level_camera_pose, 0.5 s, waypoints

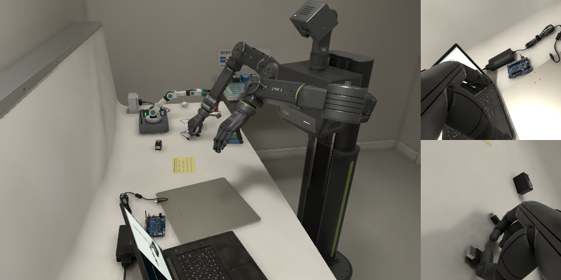R -77 767 1629, -13 98 14, -73 0 -68, 6, tips 15 26 90, 15 53 91, 6 36 62, -8 33 55, -18 33 50. L 64 499 992, 0 100 0, 87 0 50, 81, tips 13 10 103, 18 -89 104, 3 -90 105, -11 -90 102, -24 -88 86. Base. Camera 1525, 0 44 90, 100 -1 0
R481692657487598514427500432006t500500500i500500500m500500500r500500500l500500500 L516625498500600500587500550081t500500500i500500500m500500500r500500500l500500500 B500500500

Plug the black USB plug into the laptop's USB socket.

R482692659487598514427500432005t500501500i500499500
